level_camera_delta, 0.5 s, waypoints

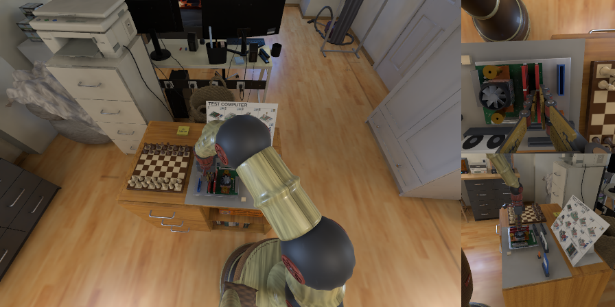R -112 892 425, 0 100 0, -100 0 6, 6. Camera 965, 0 83 55, 100 0 0

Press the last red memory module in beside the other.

R501515499499500500494
